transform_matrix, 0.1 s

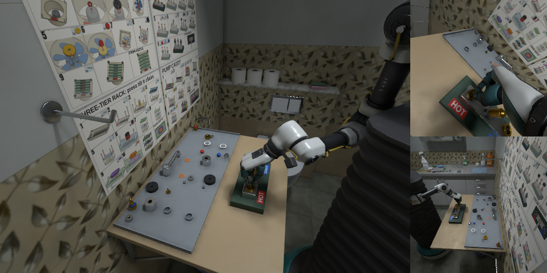R 342 -307 93, 1 0 -100, 87 -50 1, 0, tips 15 39 125, 16 54 126, 6 44 66, -10 41 59, -22 40 54. Base. Camera 689 111 638, -33 -77 -55, -91 42 -3
matrix: 0.499 0.866 0.005 0.342 0.866 -0.499 -0.005 -0.307 -0.002 0.007 -1.000 0.093; gripper: 0.000; thumb: 0.015 0.039 0.125; index: 0.016 0.054 0.126; middle: 0.006 0.044 0.066; ring: -0.010 0.041 0.059; little: -0.022 0.040 0.054
base: 0.000 0.000 0.000

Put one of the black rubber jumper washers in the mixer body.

matrix: 0.499 0.866 0.005 0.342 0.866 -0.499 -0.005 -0.308 -0.002 0.007 -1.000 0.090; thumb: 0.015 0.046 0.123; index: 0.017 0.047 0.124; middle: 0.006 0.044 0.067; ring: -0.010 0.041 0.060; little: -0.021 0.040 0.054
